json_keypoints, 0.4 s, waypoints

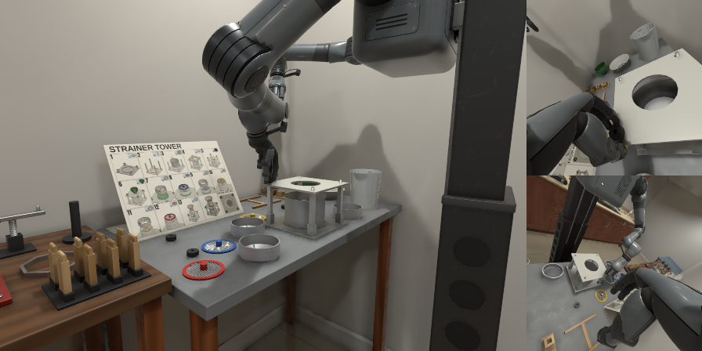R 600 -300 404, -1 0 -100, -47 88 0, 63, tips 17 7 124, 27 86 125, 6 86 125, -13 40 67. L 429 8 160, -3 3 -100, -34 94 4, 35, tips 16 -21 123, 26 -73 124, 6 -73 125, -13 -40 67. Base. Camera -131 775 312, 60 -79 -15, -80 -60 0
{"right": {"points": [600.2, -300.7, 523.9, 619.2, -337.0, 403.7, 579.8, -263.8, 404.1], "thumb": [17.1, 6.9, 123.6], "index": [27.2, 86.5, 125.1], "middle": [5.6, 86.4, 125.0], "ring": [-13.1, 40.1, 66.5]}, "left": {"points": [431.9, 4.2, 279.5, 419.3, 33.9, 160.7, 438.2, -17.8, 158.5], "thumb": [16.2, -21.1, 123.4], "index": [25.9, -72.7, 124.5], "middle": [5.6, -72.8, 125.0], "ring": [-13.1, -40.1, 66.8]}, "base": [0.0, 0.0, 0.000]}

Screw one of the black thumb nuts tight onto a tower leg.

{"right": {"points": [599.9, -300.5, 523.6, 619.6, -337.5, 403.5, 579.3, -264.0, 403.6], "thumb": [16.9, 6.0, 123.6], "index": [27.1, 86.7, 125.1], "middle": [5.6, 86.6, 125.0], "ring": [-13.2, 40.4, 66.2]}, "left": {"points": [430.5, 0.5, 281.1, 403.3, 14.3, 161.8, 453.9, -7.3, 160.4], "thumb": [16.4, -21.6, 123.3], "index": [25.5, -72.7, 124.4], "ring": [-13.1, -40.1, 66.9]}}
